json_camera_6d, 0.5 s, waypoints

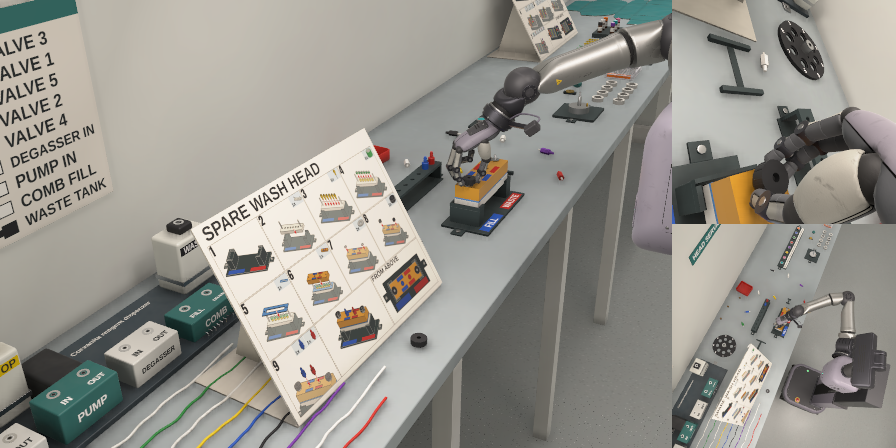R 261 -89 1492, 5 89 46, -100 7 -3, 17, tips 13 26 104, 20 56 105, 5 55 105, -8 34 53. Base. Camera 711, -5 -89 -45
{"arm": {"position": [0.261, -0.089, 1.492], "rotation": [0.063, 0.459, -0.886, -0.997, 0.072, -0.034], "gripper": 0.017, "thumb": [0.013, 0.026, 0.104], "index": [0.020, 0.056, 0.105], "middle": [0.005, 0.055, 0.105], "ring": [-0.008, 0.034, 0.053]}, "base": [0.000, 0.000, 0.000]}

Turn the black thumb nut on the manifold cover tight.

{"arm": {"position": [0.260, -0.088, 1.491], "rotation": [-0.242, 0.452, -0.859, -0.969, -0.069, 0.236], "gripper": 0.002, "thumb": [0.014, 0.041, 0.099], "index": [0.018, 0.045, 0.102], "middle": [0.005, 0.047, 0.102], "ring": [-0.008, 0.034, 0.049]}, "base": [0.000, 0.000, 0.000]}
